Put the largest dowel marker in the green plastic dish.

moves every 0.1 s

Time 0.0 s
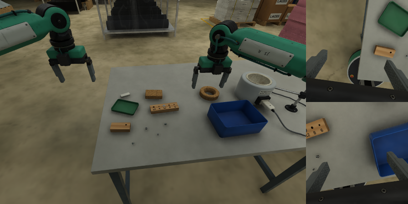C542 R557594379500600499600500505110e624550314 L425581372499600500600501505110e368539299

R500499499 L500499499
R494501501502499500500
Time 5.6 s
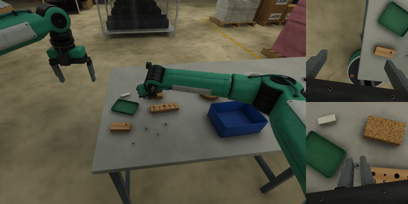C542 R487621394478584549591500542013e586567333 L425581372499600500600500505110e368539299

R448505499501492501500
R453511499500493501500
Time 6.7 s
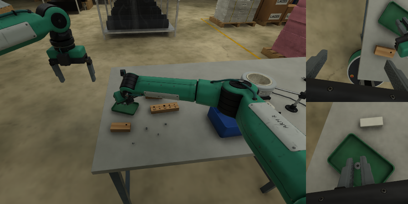C542 R460630394470584546584500554013e564573335 L425581372500600500600500505110e368539299

R501517499
R501515499
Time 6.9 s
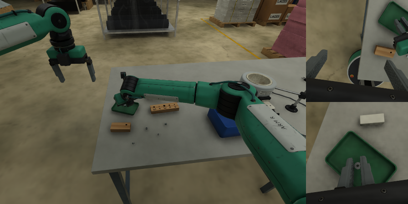C542 R460634394470584546584500554013e563575335 L425581372500600500600500505110e368539299

R501510499
hold
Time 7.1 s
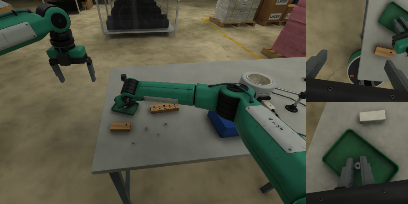C542 R460637394470584546584500554013e563576335 L425581372500600500600500505110e368539299

hold
R501500499
hold
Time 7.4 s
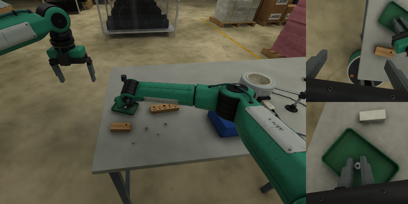C542 R460637394470584546584500554013e563576335 L425581372500600500600500505110e368539299

R501500499500500500517
hold
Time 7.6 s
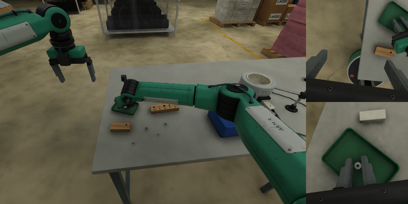C542 R460637394470584546584500554028e563576335 L425581372500600500600500505110e368539299

hold
hold
